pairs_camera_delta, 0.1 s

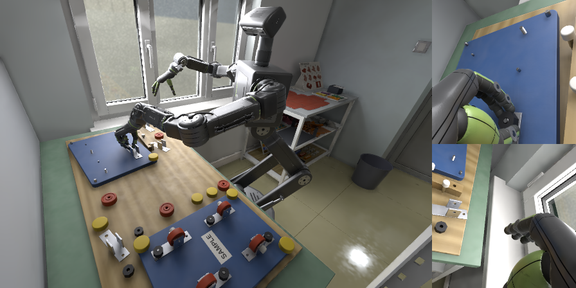R -318 -310 1206, -7 85 52, -95 10 -29, 96, tips 15 -12 123, 21 106 124, 4 106 125, -13 107 122, -28 104 102. L -410 7 926, -9 85 52, 97 18 -14, 16, tips 18 -30 124, 24 -60 125, 6 -62 125, -10 -41 57, -22 -42 51. Base. Camera 565, 8 -85 -52

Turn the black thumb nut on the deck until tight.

R: position x=+0 y=+0 z=+0 thumb thumb_x=+0 thumb_y=+0 thumb_z=+0 index index_x=+0 index_y=+0 index_z=+0 ring ring_x=+0 ring_y=+0 ring_z=+0 little little_x=+0 little_y=+0 little_z=+0 | L: position x=-1 y=-2 z=+0 rotation rx=+0.1 ry=-0.2 rz=+0.0 grip=-14 thumb thumb_x=-2 thumb_y=-30 thumb_z=-13 index index_x=-2 index_y=+13 index_z=-5 middle middle_x=-1 middle_y=+14 middle_z=-7 ring ring_x=+0 ring_y=-1 ring_z=-1 little little_x=+1 little_y=+1 little_z=+1 | base forward=+0 left=+0 turn_left=+0.0
